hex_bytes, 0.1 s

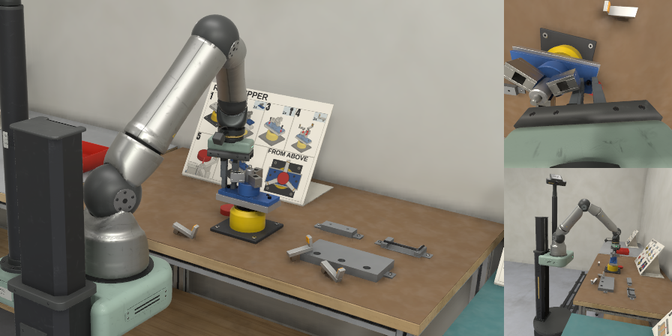R -29 728 1995, -1 100 0, -97 -1 26, 15. Base. Camera 1691, 1 32 95, 100 -4 0

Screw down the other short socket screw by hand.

7FD7FF7FA8007F755BC92800800800
